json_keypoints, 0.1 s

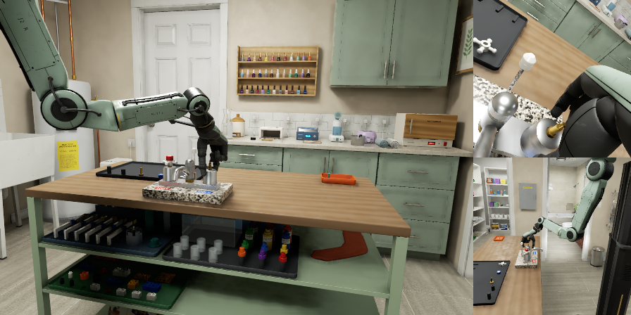R 565 -273 921, 0 0 -100, 100 1 0, 40, tips 20 16 148, 19 96 150, 8 53 90, -13 48 80. Base. Camera -340 -804 1143, 89 42 -17, 43 -90 2
{"arm": {"points": [565.0, -273.7, 1041.2, 535.5, -273.4, 921.1, 595.4, -272.9, 921.3], "thumb": [19.5, 15.5, 148.4], "index": [19.4, 96.4, 149.7], "middle": [8.3, 52.6, 89.7], "ring": [-13.4, 48.2, 79.5]}, "base": [0.0, 0.0, 0.000]}

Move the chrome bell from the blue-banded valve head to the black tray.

{"arm": {"points": [564.9, -273.8, 1035.2, 535.3, -273.6, 915.1, 595.5, -273.1, 915.4], "thumb": [19.6, 15.2, 148.4], "index": [19.6, 96.1, 149.7], "middle": [8.3, 52.6, 89.8], "ring": [-13.4, 48.1, 79.5]}, "base": [0.1, 0.0, 0.000]}
